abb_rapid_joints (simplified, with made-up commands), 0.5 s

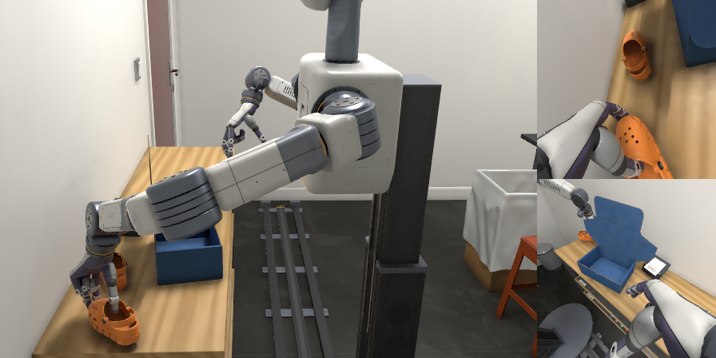R joints -45 44 63 132 98 -94 0, 241 -384 248, -31 35 -88, 93 30 -20, 96, tips 15 -12 123, 23 106 124, 6 106 125, -10 40 66, -21 39 60. L joints 77 32 -106 84 69 -51 13, 571 136 53, -14 32 -94, -66 67 33, 79, tips 15 -3 125, 24 -97 126, 7 -96 125, -9 -40 59, -21 -39 53. Torso joints 794. Base. Camera 285 1156 730, -7 -93 -35, -100 6 1
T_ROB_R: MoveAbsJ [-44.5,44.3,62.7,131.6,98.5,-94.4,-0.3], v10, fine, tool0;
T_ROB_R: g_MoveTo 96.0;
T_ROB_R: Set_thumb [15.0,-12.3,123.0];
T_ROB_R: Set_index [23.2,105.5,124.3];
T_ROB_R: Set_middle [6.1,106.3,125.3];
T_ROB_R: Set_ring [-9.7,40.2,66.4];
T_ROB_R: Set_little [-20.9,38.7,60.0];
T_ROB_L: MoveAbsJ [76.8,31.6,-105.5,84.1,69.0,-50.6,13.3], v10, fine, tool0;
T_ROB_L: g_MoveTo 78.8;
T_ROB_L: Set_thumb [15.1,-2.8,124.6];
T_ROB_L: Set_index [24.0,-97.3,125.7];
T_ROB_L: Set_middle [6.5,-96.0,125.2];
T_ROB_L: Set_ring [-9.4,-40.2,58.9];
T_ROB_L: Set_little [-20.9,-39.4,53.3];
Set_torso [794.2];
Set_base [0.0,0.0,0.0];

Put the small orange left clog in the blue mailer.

T_ROB_R: Set_thumb [14.9,-12.0,123.1];
T_ROB_R: Set_index [23.1,105.6,124.3];
T_ROB_R: Set_middle [5.9,106.3,125.3];
T_ROB_R: Set_ring [-9.8,40.3,66.1];
T_ROB_R: Set_little [-21.3,38.6,60.6];
T_ROB_L: MoveAbsJ [79.5,34.7,-104.2,87.6,70.5,-51.8,11.0], v80, fine, tool0;
T_ROB_L: g_MoveTo 64.2;
T_ROB_L: Set_thumb [15.2,-13.9,125.3];
T_ROB_L: Set_index [23.4,-89.8,126.8];
T_ROB_L: Set_middle [6.6,-86.5,125.0];
T_ROB_L: Set_ring [-10.2,-41.6,56.8];
T_ROB_L: Set_little [-20.8,-40.3,51.7];
Set_base [-0.1,-0.2,0.0];
